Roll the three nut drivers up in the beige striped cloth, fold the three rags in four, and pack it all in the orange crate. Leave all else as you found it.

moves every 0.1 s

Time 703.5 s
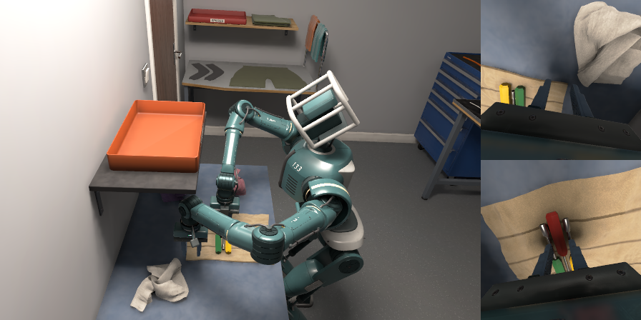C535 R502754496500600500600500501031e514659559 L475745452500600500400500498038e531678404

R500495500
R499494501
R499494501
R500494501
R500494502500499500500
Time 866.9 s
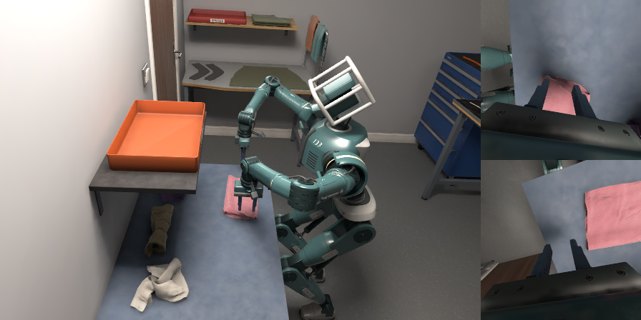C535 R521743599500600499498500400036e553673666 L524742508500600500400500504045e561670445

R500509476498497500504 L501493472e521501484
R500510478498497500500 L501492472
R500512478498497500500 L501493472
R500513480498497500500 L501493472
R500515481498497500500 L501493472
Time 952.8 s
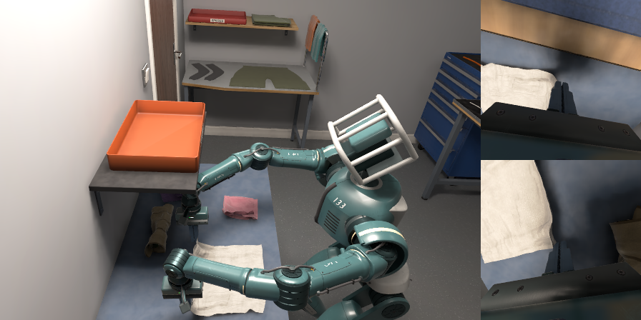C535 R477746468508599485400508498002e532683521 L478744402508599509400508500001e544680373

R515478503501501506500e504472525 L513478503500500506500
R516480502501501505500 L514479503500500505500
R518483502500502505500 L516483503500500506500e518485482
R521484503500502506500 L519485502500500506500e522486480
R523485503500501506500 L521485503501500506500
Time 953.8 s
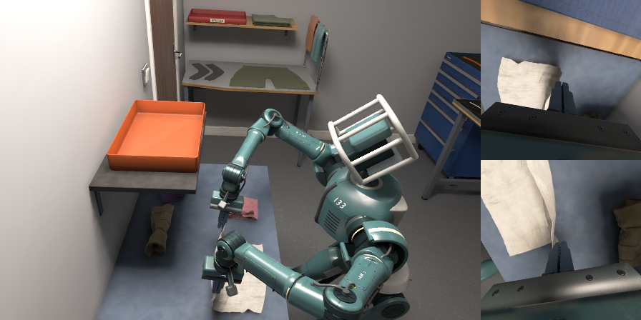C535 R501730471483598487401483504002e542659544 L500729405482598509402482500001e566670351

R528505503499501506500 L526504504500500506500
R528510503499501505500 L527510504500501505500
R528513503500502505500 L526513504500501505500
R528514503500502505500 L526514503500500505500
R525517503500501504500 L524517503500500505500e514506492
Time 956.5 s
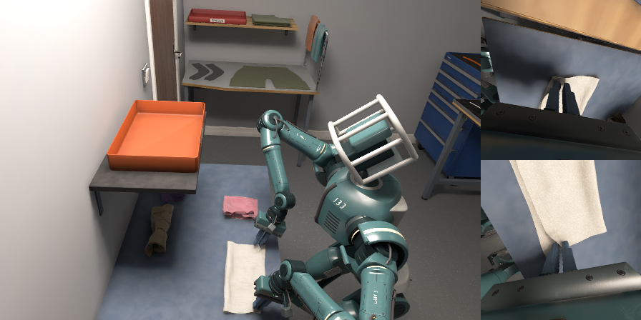C535 R534756474462591487408463510013e541659538 L531755409461592508408461501012e583686339

hold
hold
hold
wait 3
R502490502 L501490501
R503481505 L503481502
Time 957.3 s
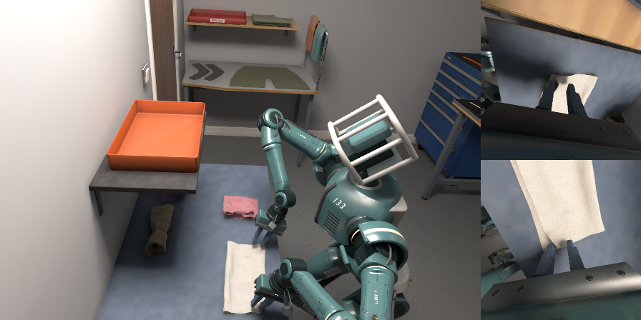C535 R534753475462591487408463510024e541657539 L531752409461592508408461501023e583685339

R501478509 L502478505
R498480511e514483518 L499480509499502500500
R496481514501499498500 L496483514498509499500
R496483516501499496500 L495486517496515497500
R495486517500499495500 L494490520496517497500
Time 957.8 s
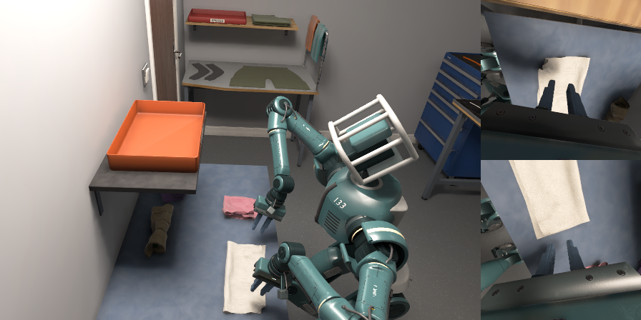C535 R533743482465593487406466508024e550650550 L530742416465593510408463517023e578680341

R493487518501499495500 L494493521496517497503
R493488519501499495500 L494495521496517497500
R493490520501499496503 L494496521496518497500e478487518
R492491520501499496500 L494498522495518497500
R492491520501499495500 L494498522496518497503
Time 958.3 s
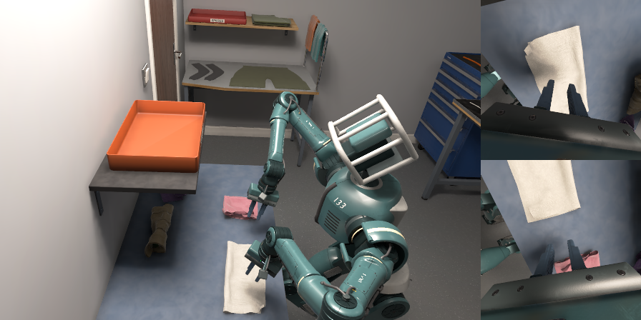C535 R529737493474596488403475506027e557650564 L527740428474596512418472550029e566673351

R492492521501499495500e513504520 L495499522496518497500
R492493521501499496500 L495500522496517497500
R492494521501499496500e509512520 L495501522496517497500
R492495522501499496503e507518521 L495501522496517497503
R492496522501499495500e507516519 L496501522495518497500
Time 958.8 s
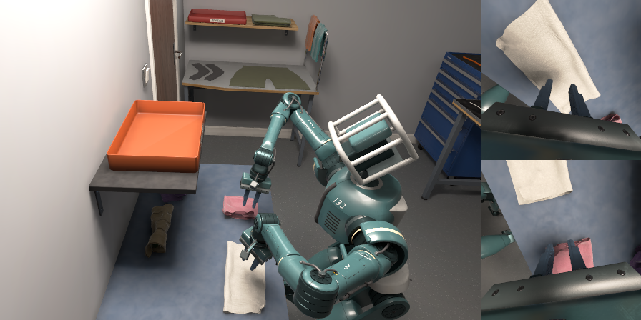C535 R525734505483598489401483504030e563656576 L525740441484598511438481576032e554670363

R492497522501499495504e507510514 L496501522495518497500
R492497522501499496500 L496502521496517497500
R492498522501499496500 L496502521496517497504
R492499522501499496500e505512510 L497502521496517497500
R492499522501499496500e504515510 L497502521496518497500
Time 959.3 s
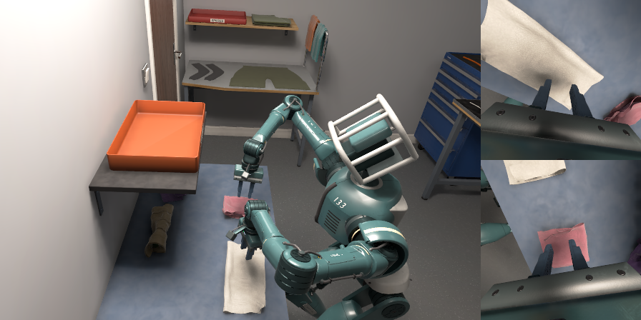C535 R520732518492599490400492501031e567662583 L523741453494600507467491594036e545670376

R492499522501499495500e504513509 L497502522496518497500
R492500523501499495504e504508506 L496502522496517497503
R493501523501498496500 L496502521496517498500
R494501521501499496500 L497503519496516498500
R496500513 L499502512497510498500
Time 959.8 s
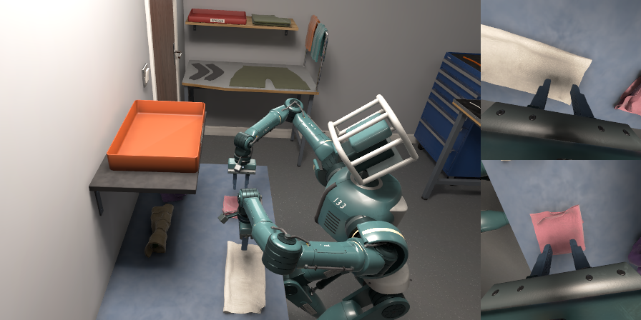C535 R517732530500600491400500499035e569667587 L521743464500600500498500600039e538672391

hold
hold
hold
L501506507499501501500
L502513514498502501500
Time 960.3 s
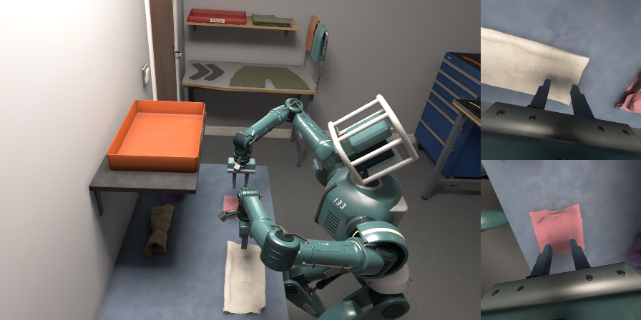C535 R517732530500600491400500499035e570667587 L522744466500600499500501600039e538672394

L502516516498502500500
L502517514498502500500
L502518513498502500500e496505519
L502518511498502500500
R500501500 L502520508
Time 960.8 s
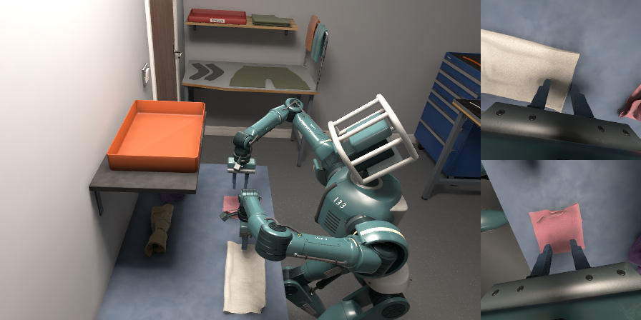C535 R517732530500600491400500499035e569667587 L523754473500600494504506600039e535676405

L502520506
L501512503
hold
L500500500
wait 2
L500501500
L500502500
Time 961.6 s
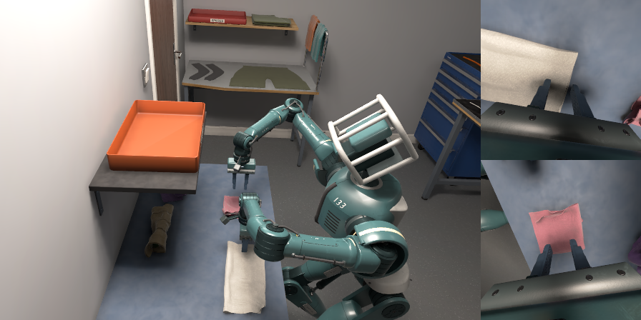C535 R517732530500600491400500499035e569667587 L523759475500600495504505600039e534679407

L500502500
L500502500
hold
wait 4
L500502499500500501496
hold
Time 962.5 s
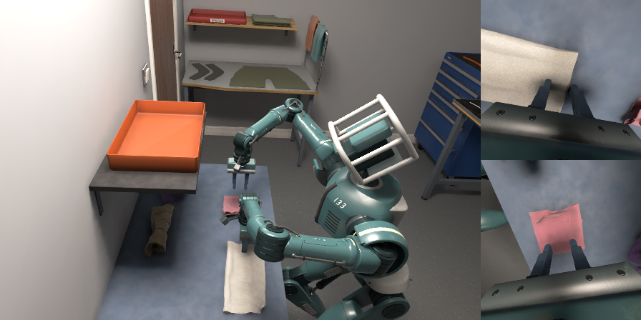C535 R517733530500600491400500499035e569667587 L523759475499600496504504600036e534680407

L500502497498500500495
L500502496
L500502495498501500492
L500502494
L499501495498500500496
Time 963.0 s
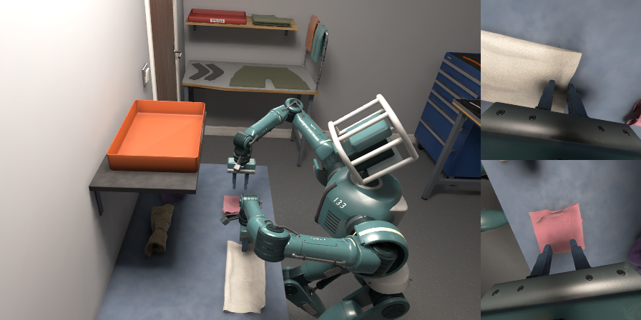C535 R517732530500600491400500499035e569667587 L523759474499600494504506600024e534679407

L499502495
L499502496498500500495
L500502496497500500500
L500502496497500500495
L500502495496500500500
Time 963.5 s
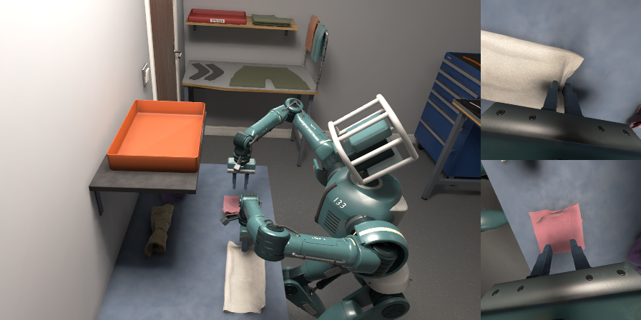C535 R517732530500600491400500499035e569667587 L523759472499600491504509600012e534679407

L499502495496500500494
L499502494494500500494
L499501494493500501500
L500502495495500501500
L500502497
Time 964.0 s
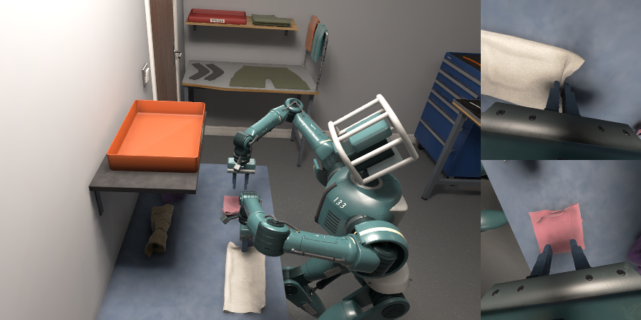C535 R517733530500600491400500499035e569667587 L523759471499599484504516599007e534678410

hold
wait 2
L500501497499500499500
L500500497
L499499498500500499500
L499497499
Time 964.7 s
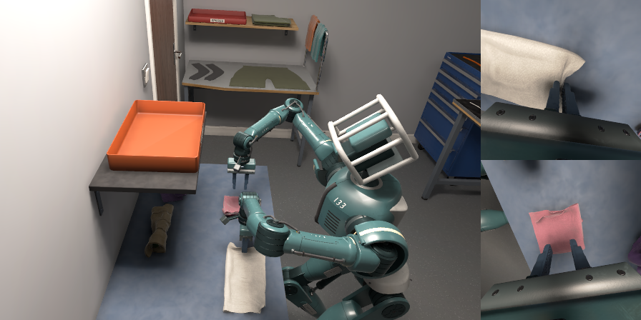C535 R517733530500600491400500499035e569667587 L523759470500599483504517598007e534678410

L500491498501499500500
L500485497502500500500
L500482496502500500500
L500482494502500500500
L499480490504500500500
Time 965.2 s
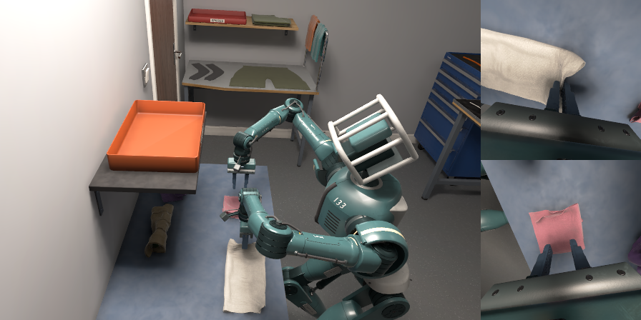C535 R517732530500600491400500499035e569667587 L523751468500599486504514599007e535674405

L499478486505500499500
L499476485505500500500
L500477484506500500500
L500479480507500500500
L499483476508500500500
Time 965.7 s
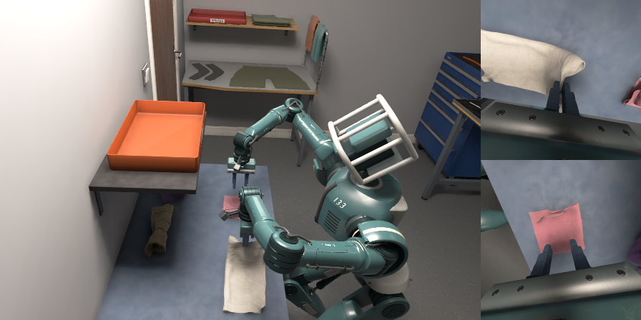C535 R517732530500600491400500499035e569667587 L522738459500600498504502600007e540670388

L499484475509500500500
L499485477508500500500
L500490486505500500500
hold
hold
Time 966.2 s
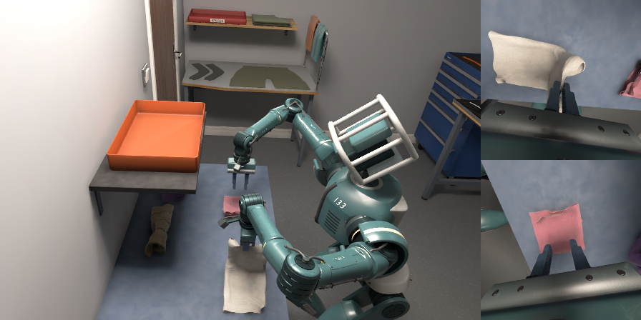C535 R517732530500600491400500499035e569667587 L522732450500600510504491599006e546670374

hold
hold
hold
hold
hold
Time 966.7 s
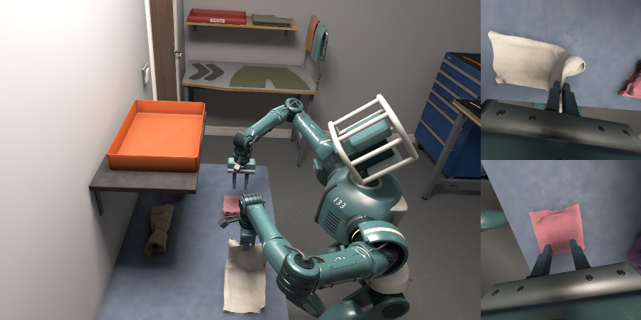C535 R517732530500600491400500499035e569667587 L522732450500600509504491600006e546670374

hold
hold
hold
hold
L500499488504500500500e510502483
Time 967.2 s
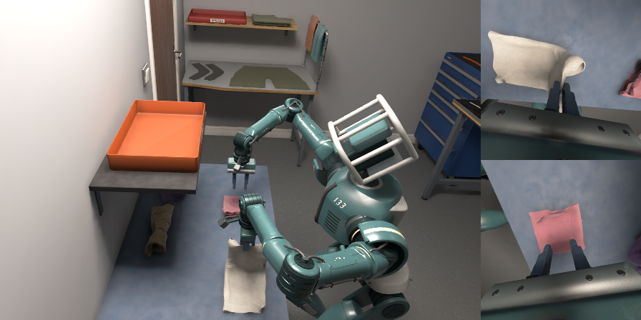C535 R517732530500600491400500499035e569667587 L522732450500600509504491600006e546670374

L499498475509500500500e520507467
L499497470511500500500
L500498472510500500500
L500503474510500500500
L500508474510500500500
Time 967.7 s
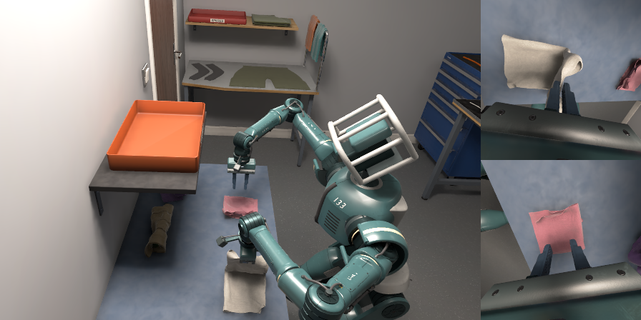C535 R517732530500600491400500499035e569667587 L521732436499596527504473596006e559677355

L500510474510500500500
L499510475509500500500
L499514478509500500500
L500519480509500500500
L500521481509500500500
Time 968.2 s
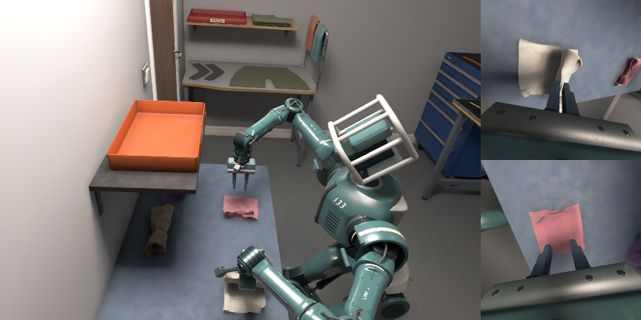C535 R517733530500600491400500499035e569667587 L521739423499589545504455589006e573687343

L499520482508500500500
L499518486507500500500
L500516490505500500500
L500515492504500500500
L500515493504500500500
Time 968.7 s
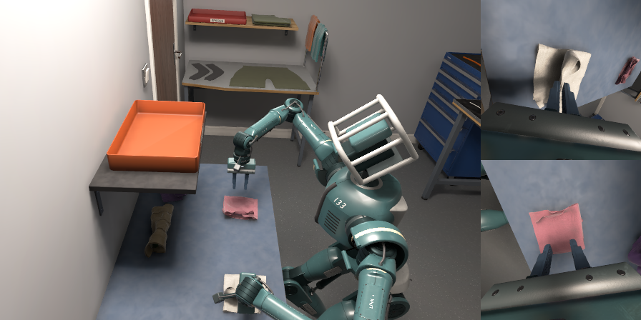C535 R517732530500600491400500499035e569667587 L521749416499583556504444583006e580693339

L500515493504500500500
L500514494504500500500
L501509496503500500500
hold
L500500500
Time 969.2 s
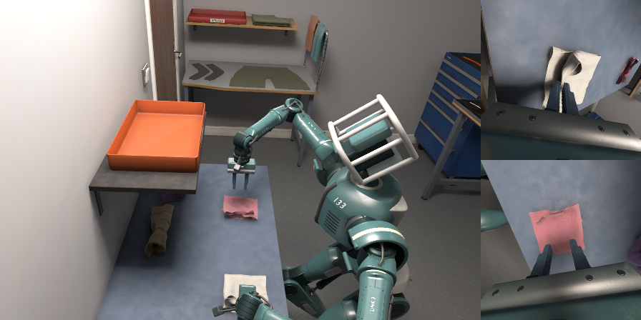C535 R517732530500600491400500499035e569667587 L521755413499579561504439579006e582695339

hold
L500500500500500500518
hold
hold
hold
hold
